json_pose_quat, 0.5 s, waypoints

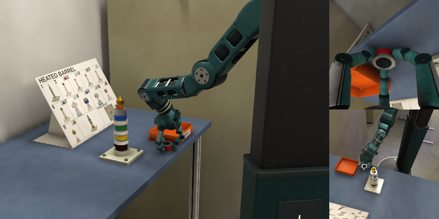R 433 253 21, 22 1 -98, 17 99 5, 38, tips 0 -27 152, 24 14 152, -24 14 152. Base. Camera -1011 436 652, 94 -11 -32, -12 -99 0
{"arm": {"position": [0.433, 0.253, 0.021], "rotation": [0.108, 0.085, 0.990, 0.015], "gripper": 0.038, "thumb": [0.000, -0.027, 0.152], "index": [0.024, 0.014, 0.152], "middle": [-0.024, 0.014, 0.152]}, "base": [0.000, 0.000, 0.000]}

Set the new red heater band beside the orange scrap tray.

{"arm": {"position": [0.433, 0.254, 0.032], "rotation": [0.107, 0.064, 0.992, 0.017], "gripper": 0.045, "thumb": [0.000, -0.031, 0.152], "index": [0.027, 0.016, 0.152], "middle": [-0.028, 0.016, 0.152]}}
